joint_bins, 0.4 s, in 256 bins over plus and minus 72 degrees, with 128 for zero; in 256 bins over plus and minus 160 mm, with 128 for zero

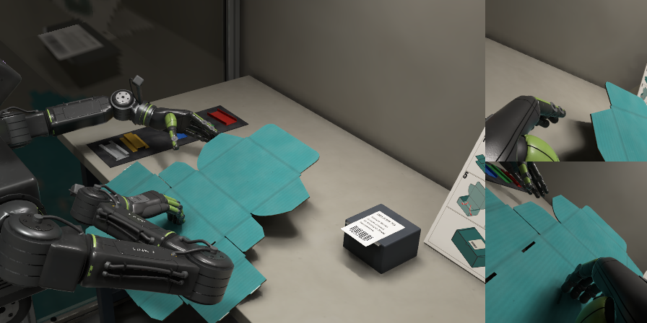R joints 66 18 -92 132 5 -108 88, 397 8 18, 40 0 -92, 91 14 39, 52, tips 14 13 124, 21 80 125, 4 80 125, -12 81 122, -28 83 109. L joints 51 48 -45 71 124 -43 11, 618 215 81, 1 -94 -34, -100 -1 -1, 96, tips 15 12 123, 21 -106 124, 4 -106 125, -13 -107 122, -28 -104 102. Torso joints 293. Base. Camera -212 -1171 960, 50 71 -50, 82 -57 1

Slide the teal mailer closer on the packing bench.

126 125 110 128 95 121 132 140 129 128 128 128 128 128 129 129 128 128 128 128 128 128 128 129 128 125 131 127 132 130 255 128 128 128 128 128 128 128 128 128 128 128 128 128 128 128 128 128 128 128
